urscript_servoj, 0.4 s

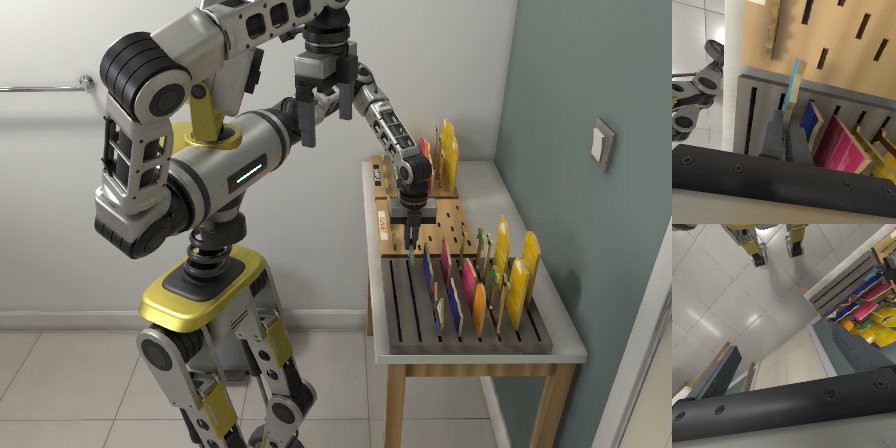R joints 155 11 -102 84 -27 100 -109, 279 1 558, 0 0 -100, 0 100 0, 110. L joints 37 93 -69 120 75 -61 -31, 281 405 85, 0 0 -100, 88 47 0, 6. Torso joints 459. Base. Camera 711 -759 927, -41 74 -54, 88 48 -1
servoj([2.7002, 0.1985, -1.7851, 1.4651, -0.4799, 1.7477, -1.8989]) # right
rq_move(0) # right
servoj([0.6492, 1.6262, -1.2045, 2.1015, 1.3111, -1.0700, -0.5326]) # left
rq_move(242) # left
set_torso([0.459])
set_base([0.000, 0.000, 0.0000])

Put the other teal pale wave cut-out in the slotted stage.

servoj([2.7007, 0.1972, -1.7849, 1.4617, -0.4799, 1.7502, -1.8998]) # right
servoj([0.6442, 1.8075, -1.3566, 1.9668, 1.4804, -0.8544, -0.8662]) # left
rq_move(255) # left
set_base([0.000, 0.000, -0.0004])
